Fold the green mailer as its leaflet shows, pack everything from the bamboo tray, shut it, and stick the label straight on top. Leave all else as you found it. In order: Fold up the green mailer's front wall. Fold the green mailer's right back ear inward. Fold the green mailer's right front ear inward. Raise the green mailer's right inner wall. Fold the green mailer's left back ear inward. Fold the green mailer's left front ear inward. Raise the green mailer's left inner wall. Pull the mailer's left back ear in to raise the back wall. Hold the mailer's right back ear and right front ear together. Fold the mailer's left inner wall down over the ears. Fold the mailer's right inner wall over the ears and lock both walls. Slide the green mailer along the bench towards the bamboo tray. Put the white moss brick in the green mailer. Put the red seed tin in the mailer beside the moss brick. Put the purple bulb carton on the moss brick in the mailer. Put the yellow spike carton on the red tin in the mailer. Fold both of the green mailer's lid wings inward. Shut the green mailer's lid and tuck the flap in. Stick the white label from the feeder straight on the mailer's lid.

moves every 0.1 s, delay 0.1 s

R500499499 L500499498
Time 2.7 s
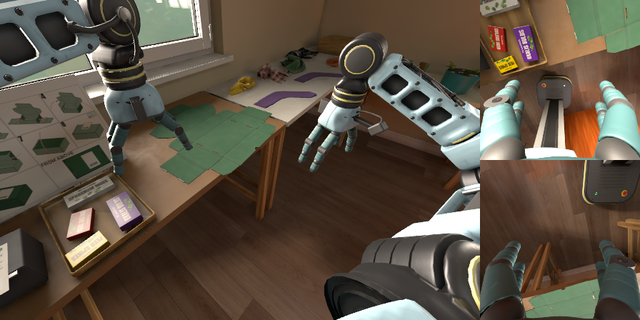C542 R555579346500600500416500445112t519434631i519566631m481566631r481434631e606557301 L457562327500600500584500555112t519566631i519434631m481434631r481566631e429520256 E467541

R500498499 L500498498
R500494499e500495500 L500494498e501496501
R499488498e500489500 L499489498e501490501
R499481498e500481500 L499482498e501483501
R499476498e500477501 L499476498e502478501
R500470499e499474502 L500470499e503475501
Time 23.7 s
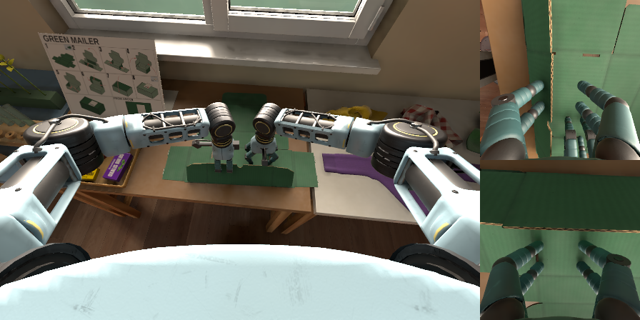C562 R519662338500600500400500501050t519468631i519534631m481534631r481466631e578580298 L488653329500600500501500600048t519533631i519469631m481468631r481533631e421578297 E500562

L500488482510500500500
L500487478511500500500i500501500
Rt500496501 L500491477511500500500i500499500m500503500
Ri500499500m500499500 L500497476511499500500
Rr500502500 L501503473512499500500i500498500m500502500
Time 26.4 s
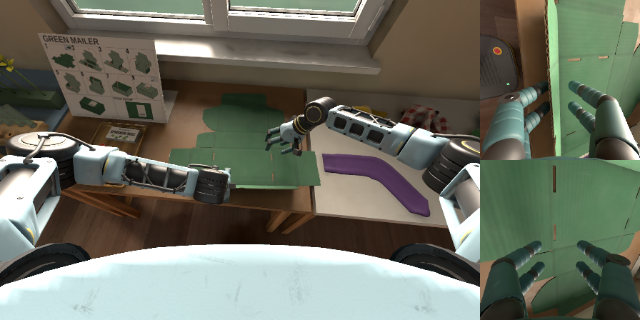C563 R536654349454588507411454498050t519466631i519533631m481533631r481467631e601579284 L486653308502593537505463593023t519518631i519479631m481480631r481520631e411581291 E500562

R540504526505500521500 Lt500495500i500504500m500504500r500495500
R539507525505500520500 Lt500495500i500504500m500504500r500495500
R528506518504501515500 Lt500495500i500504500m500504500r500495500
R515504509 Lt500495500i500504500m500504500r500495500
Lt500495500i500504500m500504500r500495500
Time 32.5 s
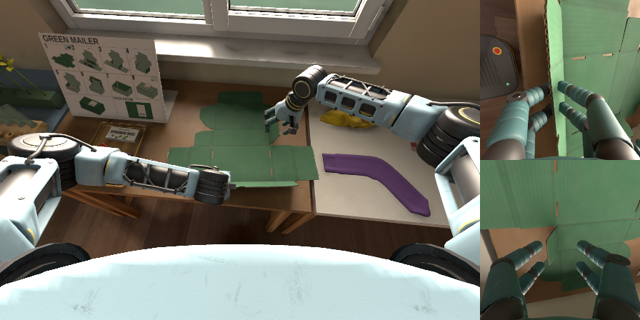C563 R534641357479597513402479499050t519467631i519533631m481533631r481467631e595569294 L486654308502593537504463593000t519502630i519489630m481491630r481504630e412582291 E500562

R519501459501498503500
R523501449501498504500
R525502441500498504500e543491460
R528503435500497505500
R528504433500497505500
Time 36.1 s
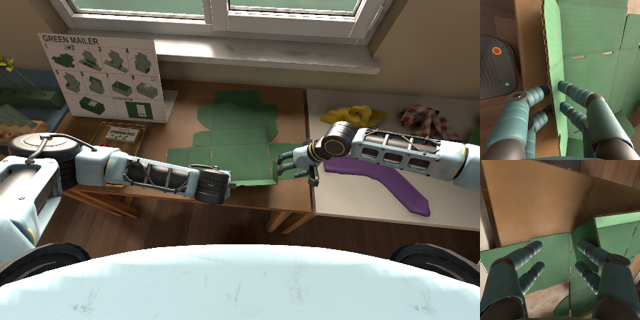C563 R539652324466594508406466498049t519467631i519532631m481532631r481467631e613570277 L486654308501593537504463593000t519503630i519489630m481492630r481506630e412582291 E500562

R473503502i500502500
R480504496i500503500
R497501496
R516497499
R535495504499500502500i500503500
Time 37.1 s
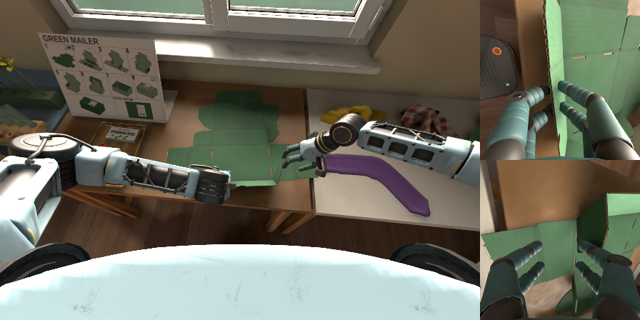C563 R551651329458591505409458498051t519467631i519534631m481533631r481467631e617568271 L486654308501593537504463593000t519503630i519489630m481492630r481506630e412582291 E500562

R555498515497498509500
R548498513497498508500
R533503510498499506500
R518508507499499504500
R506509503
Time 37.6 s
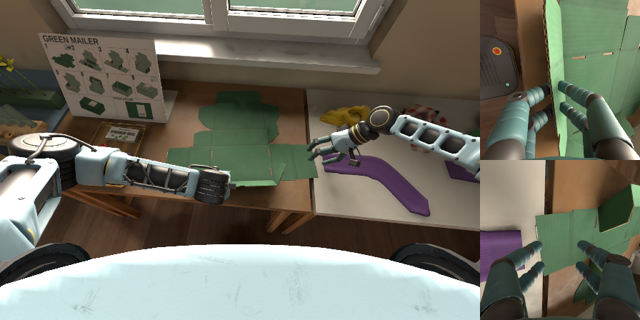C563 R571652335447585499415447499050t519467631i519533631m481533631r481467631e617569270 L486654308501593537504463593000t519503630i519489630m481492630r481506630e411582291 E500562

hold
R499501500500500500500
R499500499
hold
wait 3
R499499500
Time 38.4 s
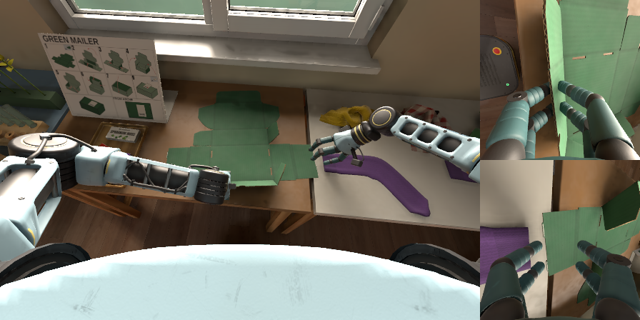C563 R571653336447585499415447499050t519467631i519533631m481533631r481467631e617569271 L486654308501593537504463593000t519503630i519489630m481492630r481506630e412582291 E500562

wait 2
L496496499500501494500
L492492499501501488500
L490490499501500484500i501522488r501481490
R497498499 L490491498501500484500
R490498502500499500500 L492494498500500488500
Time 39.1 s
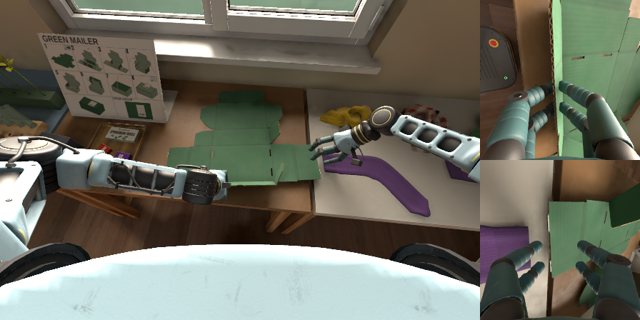C563 R571653336447585499415447499050t519467631i519533631m481533631r481467631e617569271 L484651308514591538499462592000t519504630i519490629m481491630r481505630e403579286 E500562

R482499505500498500500 Li501520489m501522487
R474500505
R471500503 L500501500500500499500
R477499500 L503504500500500505500
R484496499 L507506500500500511500
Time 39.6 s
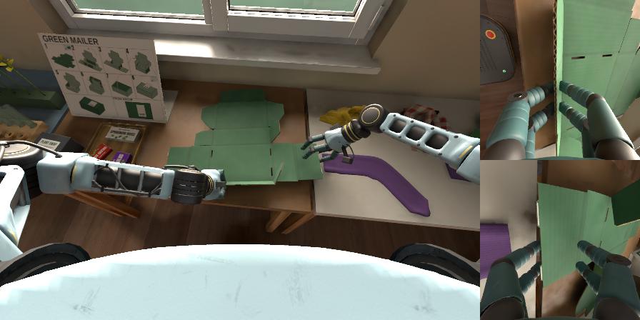C563 R563653337447585498415447497050t519467631i519533631m481533631r481467631e614571274 L483651308517591538498462592000t519504630i519491629m481491631r481504630e401578285 E500562

R484482499500500498500 L509509500499500514500i501519490
R478467499500500496500 L509509500499500513500
R469455498e503482505 L506507499500501509500
R463450498e501481508 L503504499500501505500
R458452497
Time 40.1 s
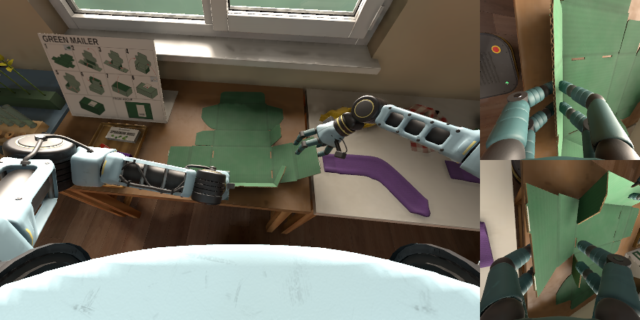C562 R552639337450587498413450497051t519467631i519533631m481533631r481466631e615566275 L485654308502593538505462593000t519504630i519490630m481491630r481505630e411582291 E500562

R453457498 L500502500
R448465498r500502500
R445472498
R444480497
R445487497
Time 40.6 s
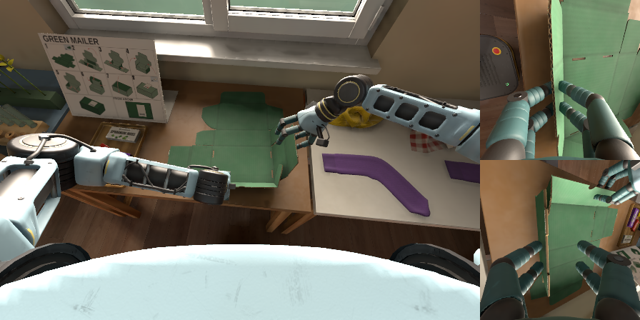C562 R533627336450587498413450497051t519467631i519533631m481533631r481466631e611564282 L486654308502593538505462593000t519504630i519490630m481491630r481505630e411582291 E500562

R451494497r500503499e478502523
R462498498
R490499499
R518499500r500503500
R541497501
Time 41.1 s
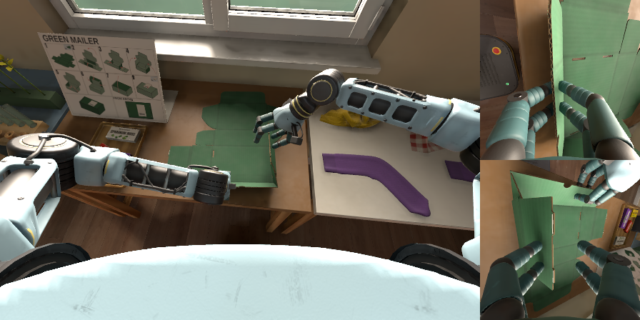C563 R524625336450587498413450497051t519467631i519533631m481533631r481467631e607564287 L486654308502593537505462593000t519504630i519490630m481491630r481505630e412582291 E500562

R552496501
R560495501
R561494501e523490473
R547496500
R526497500r500499500
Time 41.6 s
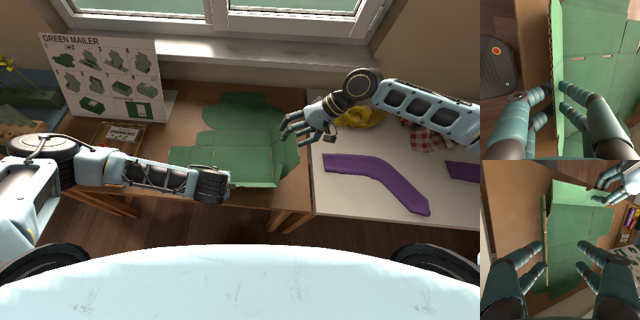C562 R544624337450586498414450497051t519467631i519533631m481533631r481468631e616561277 L486654308502593538505462593000t519504630i519490630m481491630r481505630e411582291 E500562

hold
hold
Rr500499500
hold
R499498497502497498500t500510500i500490500m500495500r500505500 Lt500495498i500511496m500511495r500491496
R498496492506491495500r500505500 L499501500t500499500i500499500m500499500r500499500
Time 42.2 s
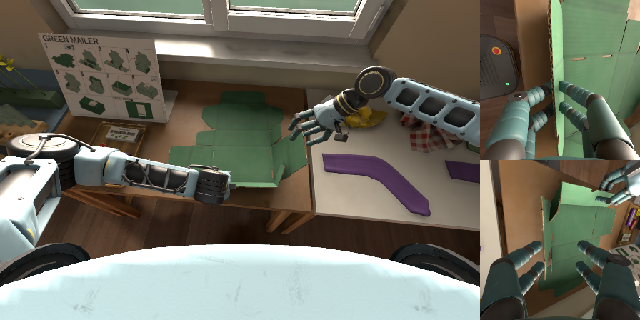C562 R547624337450587498414450497050t519467631i519533631m481533631r481467631e616561276 L486654308502593538505462593000t519504630i519490630m481491630r481505630e411582291 E500562

R497494487509486492500t500505500i500495500m500495500 L499500499t500502500i500498500m500498500r500502500
R495494484510483490500t500504500i500496500m500495500r500505500 L499499499t500504500i500496500m500496500r500504500
R493495483511482489500t500502500m500495500r500499500 L499494497t500514500i500490500m500490500r500513500
R492496483511481489500t500500501i500499500m500498500r500501500 L499485494t500527500i500475500m500476500r500527500
R491497483511481489500t500504499i500493499m500493499r500507499 L499479491t500525500i500478500m500479500
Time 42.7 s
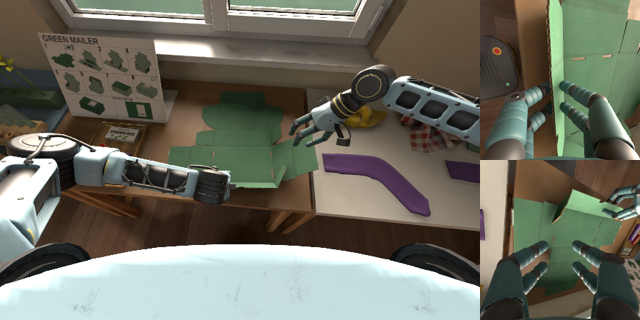C563 R545622331462592501411464471032t519476631i519524631m481525631r481472631e617559274 L486652307502593537505463593022t519517631i519479631m481481631r481516631e411581291 E500562

R490499482511481489500t500501500i500499500m500498500r500505500 L499476490t500516500i500488500m500486500r500517500
R489501482511481488500t500502500i500498500m500498500r500502500 L497478492499498499500m500495500
R488502482512481489500t500499500i500502500r500501500 L493481496498496497500
R487504482511481489500t500499500 L488483500495492495500
R486505482511481489500 L483484505493489493500
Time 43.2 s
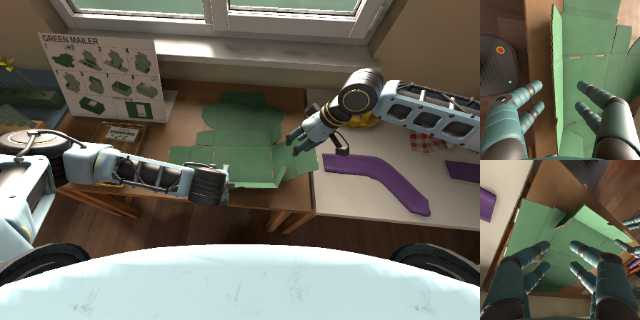C563 R542622324476597508419484444029t519477631i519523631m481523631r481476631e616558276 L484644305503593535501465593050t519532631i519467631m481467631r481532631e407578290 E500562

R485507482511481489500 L479485508492486491500
R484508481511481489500e491502512 L477486511491485489500
R483510481512482489500e489502514 L476487513490484488500
R482511481512482489500 L476487515489483488500
R482513481512482488500 L477489517489482488500
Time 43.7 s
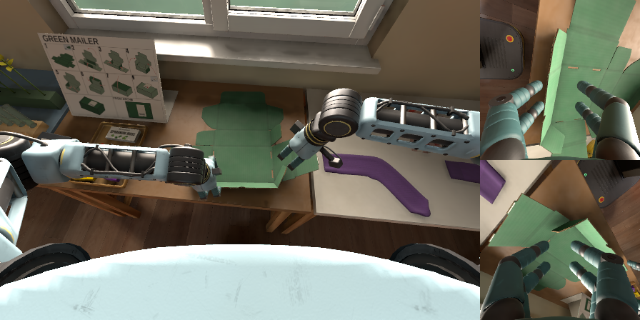C563 R536626318487598517434504425030t519477631i519523631m481523631r481477631e613560281 L476639308510596526479477595050t519532631i519467631m481467631r481533631e395572283 E500562

R481514481511481489500 L478491518489482488500
R481515481511481489500 L479493519489482488500
R480516481511481489500 L480495520489482488500
R479517480512482489500 L481497522489482487500
R478518481512482489500 L482499523490482487500
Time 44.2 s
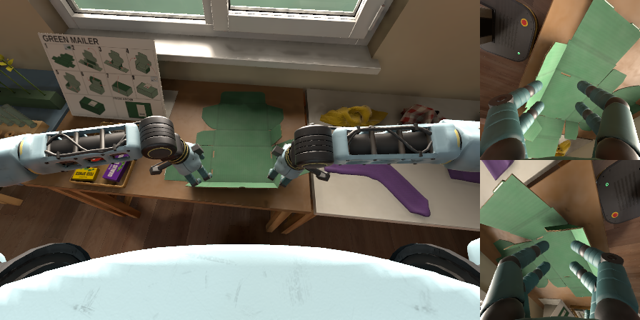C563 R529632311496595531458526413031t519477631i519523631m481523631r481477631e605564288 L468636316521597514453497588050t519533631i519467631m481467631r481533631e388568276 E500562

R477520481512482489500 L483501525490481488500
R477521480511481489500 L484502526490481488500
R476522480511481489500 L486504528490482488500
R476523480512481489500 L486507528489482488500
R480519483510485491500 L488509530490482488500
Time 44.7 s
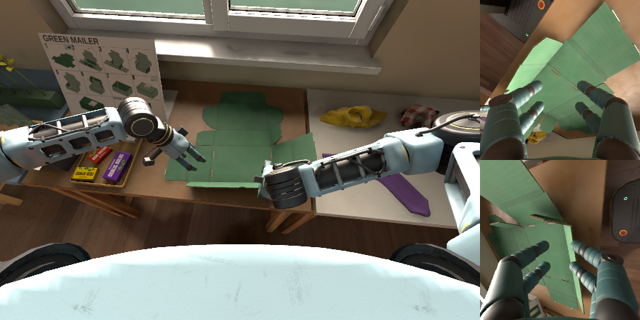C563 R520640304500589545486545412031t519477631i519523631m481523631r481477631e590572296 L462636326535593507434519572050t519533631i519467631m481467631r481533631e386568274 E500562

R487512489 L489511531490482488500e507506507
R494505494503496498500 L490513532490482488500e509508509
L491515533490481488500e512511511
L493517534489481488500e516515513
L494519536490481488500e520517515
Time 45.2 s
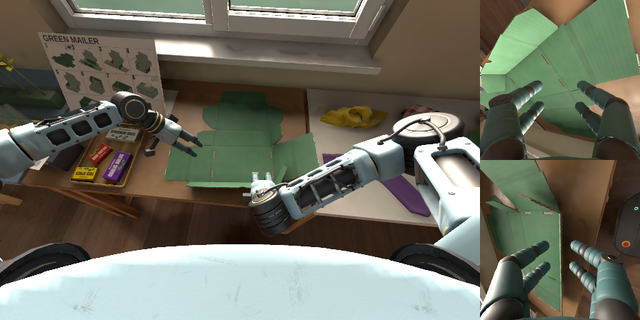C563 R516644301501585552499552415031t519477631i519523631m481523631r481477631e584575297 L458641339549587504424541549050t519533631i519467631m481467631r481533631e390572277 E500562

L495522537490481488500
L496524538490481488500
L497526540490482489500
L498528541490482489500
L500524534492485491500
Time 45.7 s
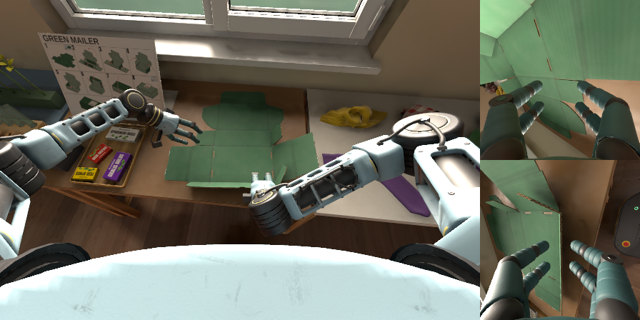C563 R516644301501585552499552415031t519477631i519523631m481523631r481477631e584575297 L456651355563578505423560522050t519533631i519467631m481467631r481533631e403580285 E500562

L501516520495489494500
hold
hold
hold
hold
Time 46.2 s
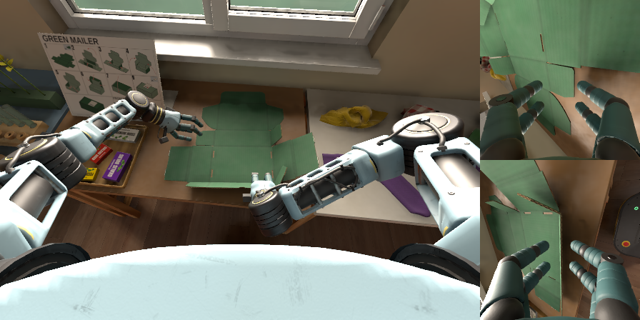C563 R516644301501585552499552415031t519477631i519523631m481523631r481477631e584575297 L456656363567573508426567509050t519533631i519467631m481467631r481533631e410583288 E500562

R501500500
hold
R502500500 L502499499
R502500500 L502498499
hold
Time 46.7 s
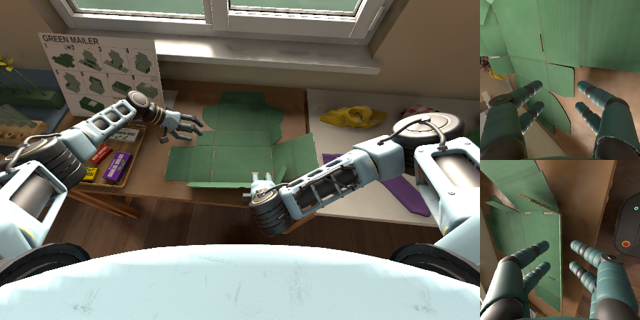C563 R516644301501586552499552414031t519477631i519523631m481523631r481477631e584575297 L456656363567574509426567509050t519533631i519467631m481467631r481533631e411583288 E500562

R502500499
hold
R501500499
hold
R500501500t500504500i500496500m500496500r500504500
R500509504502500500500t500505500m500495500 L501499499
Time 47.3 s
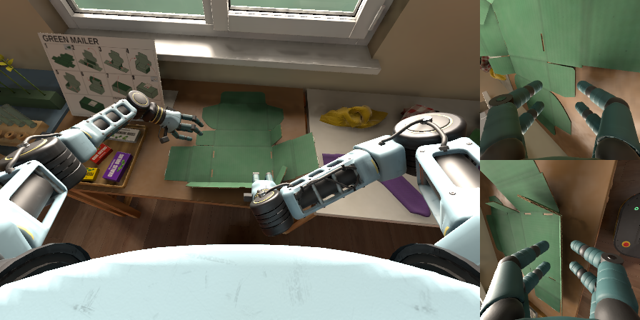C563 R516645301501586552499552414030t519477631i519523631m481523631r481477631e585575297 L456656363567574509426567509050t519533631i519467631m481467631r481533631e411583288 E500562

R501519509503500500500i500496500r500504500 L501499500
R501527513505500500500t500505500i500496500m500495500r500504500
R501529514505500500500t500505500i500496500m500495500r500504500 L501499500
R501522510t500505500i500496500r500504500
R501512505502499500500t500505500i500496500m500495500r500504500
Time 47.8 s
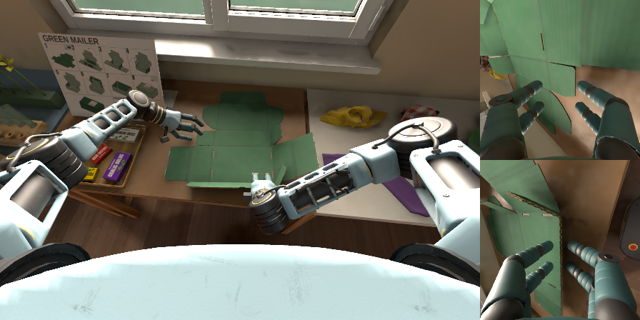C563 R516653305501583556498556417017t519485631i519517631m481516631r481483631e583579296 L456656363567574509426567509050t519533631i519467631m481467631r481533631e411583289 E500562

Rt500505500i500496500m500495500r500504500
Rt500505500i500496500r500504500
Rt500505500i500496500m500495500r500504500
Rt500505500i500496500m500495500r500504500
Rt500505500i500496500m500495500r500504500
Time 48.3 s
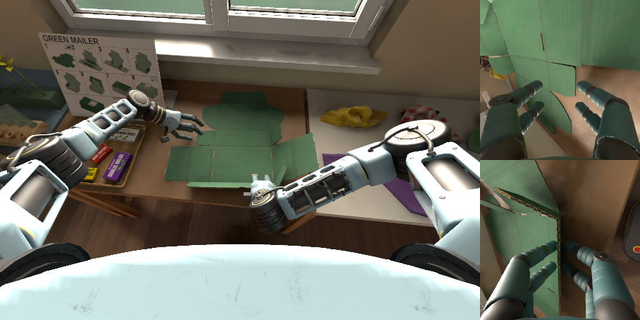C563 R516655306500582557499557418003t519492631i519511631m481509631r481488631e583579296 L456656363567574509426567509050t519533631i519467631m481467631r481533631e411583289 E500562

Rt500499500i500496500m500501500r500501500
Rt500505498i500494498m500492497r500506498
Rt500510495i500487494m500484492r500513494
Rt500516491i500481489m500477487r500520489
Rt500515492m500479488r500517491
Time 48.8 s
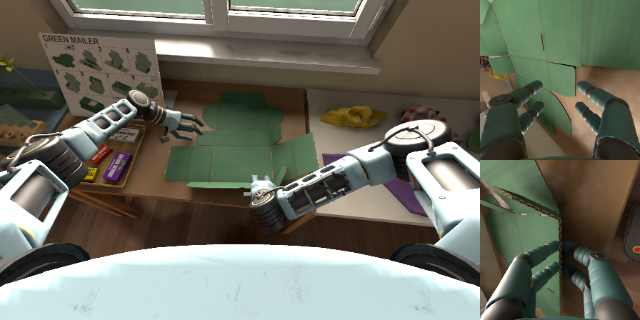C563 R516655306500582557499557418000t519494631i519508630m481507631r481493629e583579296 L456656363567574509426567509050t519533631i519467631m481467631r481533631e411583289 E500562

hold
Rt500513493
R500499498
hold
hold
R500499499
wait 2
R503498499501501505500
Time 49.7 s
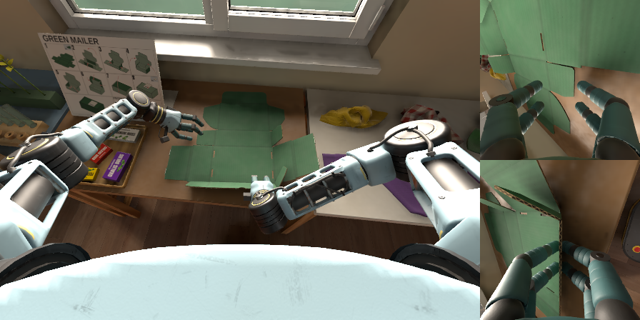C563 R516655306500582557499557418000t519494630i519508630m481507630r481493629e583579296 L456656363567574509426567509050t519533631i519467631m481467631r481533631e411583289 E500562

R505496499501501509500
R507495499501500513500
R507494499500500513500 L503499499500501500500
R506496498500500510500 L511499499
R503497499 L520499500500502500500
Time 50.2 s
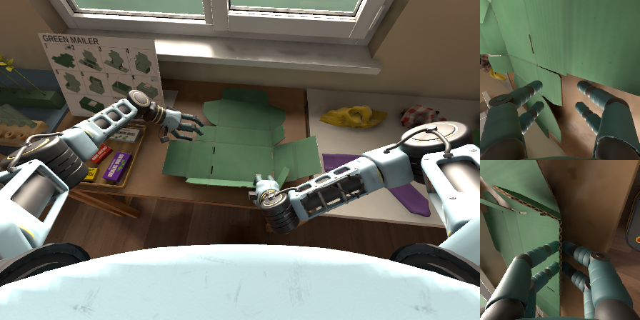C563 R518653306489581557491556418000t519494630i519507630m481507631r481493629e591577293 L457656363567574508426567509050t519533631i519467631m481467631r481533631e412583289 E500562

L527499500
R500500499500500500500 L529499499
R498502499500500495500 L522499498
R495505499500500490500 L514498498500500501500
R493508500500500488500 L512491498500499507500
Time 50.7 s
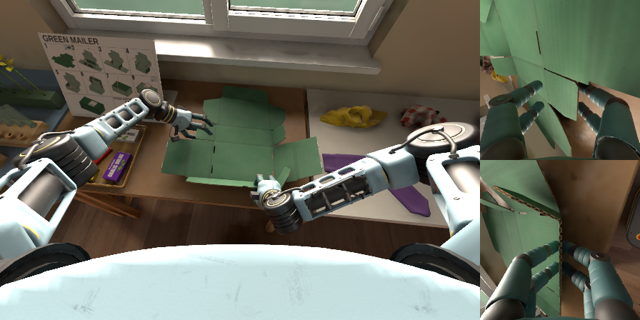C563 R518654306492582557493557418000t519494630i519507630m481507630r481493629e589577294 L466656363567574507426566510050t519533631i519467631m481467631r481533631e415584290 E500562

R493509500500500488500e472506510 L516483498500498514500e491481507
R496507500 L523479498501498519500r500500501e494474512
R498504500500500496500 L528480498501497521500
L531485497501497521500
L532490498501497522500
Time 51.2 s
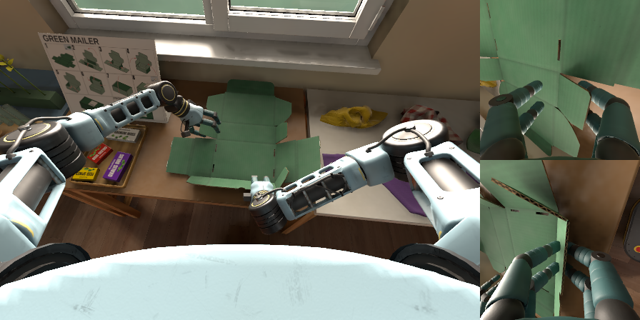C563 R516656307501582557498557418000t519495630i519508630m481507630r481493629e582579296 L475650363548587509412547508051t519533631i519467631m481467631r481533631e414576295 E500562

L531495498501497522500
L531499499501497522500
L529503499501497520500
L528507499501498518500
L525509498501498515500
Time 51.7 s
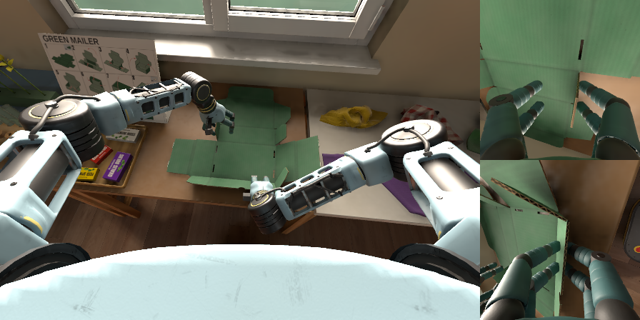C563 R516656307501582557498557418000t519495630i519509630m481507630r481493629e582579296 L486651363521597511402520505051t519534631i519467631m481467631r481533632e428571301 E500562

L523509498501498513500
L515507498t500498501
hold
R500500499 L503501499t500497500
hold
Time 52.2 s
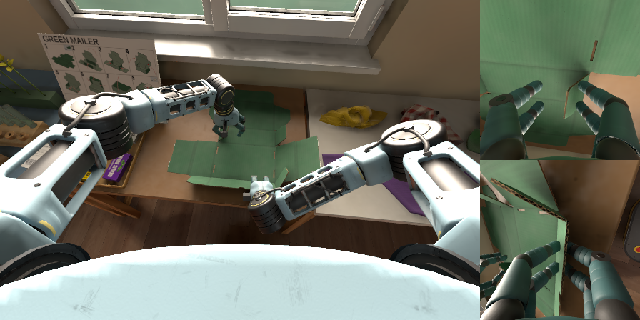C563 R516656307501582557498557418000t519495630i519508630m481507630r481493629e581579296 L491653363509599512400509503051t519533632i519467631m481467631r481533632e438572303 E500562

hold
Rt500511495m500479488r500517491
hold
hold
L499500499t499499500
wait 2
L488491499500501498500
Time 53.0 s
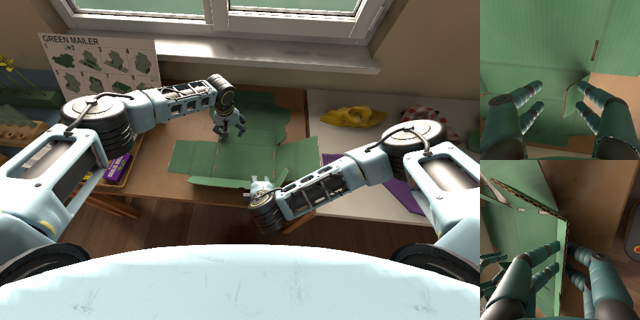C563 R516656307501582557498557418000t519495630i519508630m481506630r481493630e581579296 L491653363509599512400509503049t518532631i519467631m481467631r481533632e438572303 E500562

L477483499499501495500e469489500
L467475499499501493500t501500500
L463474499499501492500
L466475499500501493500t501501500
L471480499500501494500
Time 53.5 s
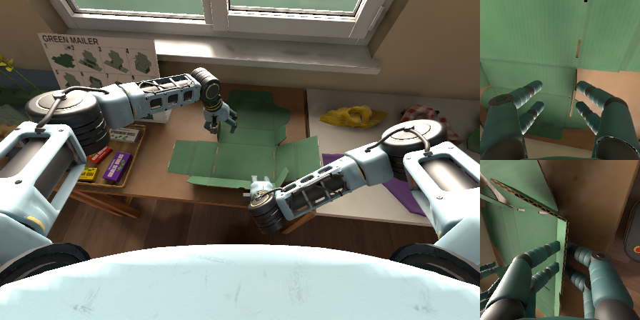C563 R516656306501582557498557418000t519495630i519508630m481506630r481493629e582579296 L482646363516598512401516505049t519532631i519467631m481467631r481533632e423567302 E500562

L478485496
L483491491499501498500
L485496484
L484499477500502499500
L480501467500502499500
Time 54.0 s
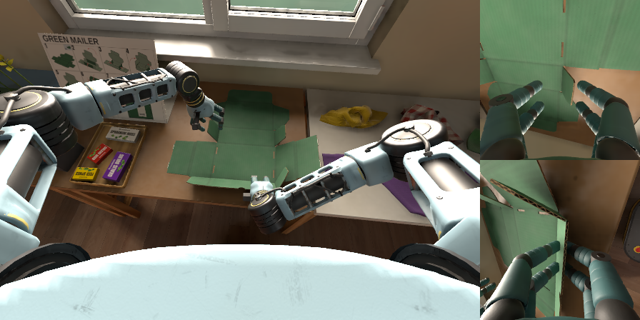C563 R516656306501582557499557418000t519495630i519508630m481506630r481493629e582579296 L473641360521597511402520506050t519533631i519467631m481467631r481533632e412565298 E500562

L476503458500503499500
L471504448500504499500e455493471
L467505441500504499500
L465506436499504499500
L465507434499504499500
